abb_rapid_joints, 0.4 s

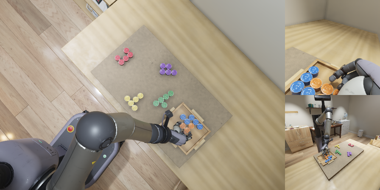R joints 129 -7 -22 120 44 27 61, 476 -363 64, 60 -8 -80, -13 -99 0, 28, tips 12 11 105, 13 66 106, 5 36 62, -9 34 55. Torso joints 734. Base. Camera 381 -213 998, 11 8 -99, 61 -79 1
MoveAbsJ [128.5,-6.8,-22.1,120.2,43.9,27.3,61.4], vmax, fine, tool0;
g_MoveTo 28.2;
Set_thumb [12.5,10.6,104.9];
Set_index [12.8,66.4,105.5];
Set_middle [5.3,36.3,62.2];
Set_ring [-8.6,33.8,55.0];
Set_torso [733.9];
Set_base [0.0,0.0,0.0];

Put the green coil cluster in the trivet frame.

MoveAbsJ [134.7,2.9,-20.5,124.4,21.0,36.8,60.9], vmax, fine, tool0;
g_MoveTo 21.3;
Set_thumb [12.6,15.3,103.7];
Set_index [12.9,59.2,105.3];
Set_middle [5.4,36.3,62.4];
Set_ring [-8.6,34.3,55.0];
Set_base [0.0,0.1,0.0];
